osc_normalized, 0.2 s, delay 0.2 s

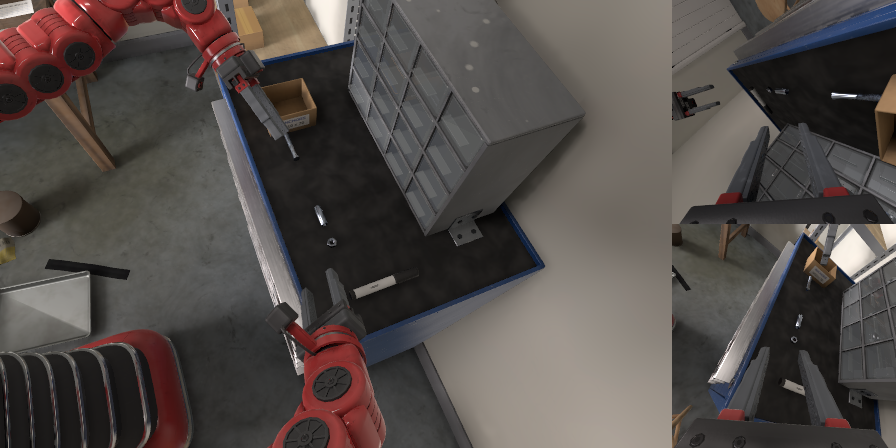R 712 -103 119, 19 71 -67, 86 20 46, 38. L 747 198 116, 34 -77 -54, 41 64 -66, 38. Camera 628 -257 699, 23 38 -90, 93 -37 8

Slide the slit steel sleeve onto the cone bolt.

[0.056, 0.137, -0.059, -0.016, 0.041, -0.104, 0.05, 0.038, 0.002, -0.049, 0.376, -0.266, -0.240, 0.05]
